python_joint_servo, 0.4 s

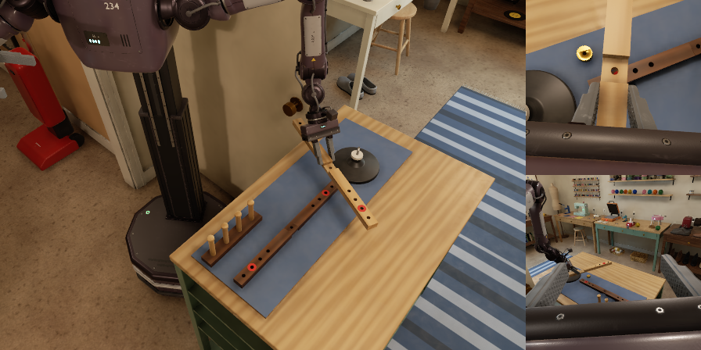R joints 43 44 -13 113 -65 36 -115, 444 -54 591, -3 100 -7, 100 4 5, 110. L joints 10 109 -110 106 42 -12 -69, 151 612 136, 51 29 -81, 50 -87 0, 31. Torso joints 913. Base. Camera 1090 529 1087, -66 -8 -74, -12 99 0
right.servo_j([0.759, 0.773, -0.221, 1.971, -1.128, 0.626, -2.010])
right.gripper.move(0.110)
left.servo_j([0.170, 1.897, -1.914, 1.850, 0.733, -0.203, -1.198])
left.gripper.move(0.031)
torso.move(0.913)
base.move(0.000, 0.000, 0.000)

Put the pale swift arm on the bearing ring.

left.servo_j([0.188, 1.905, -1.967, 1.845, 0.688, -0.339, -0.938])
left.gripper.move(0.000)
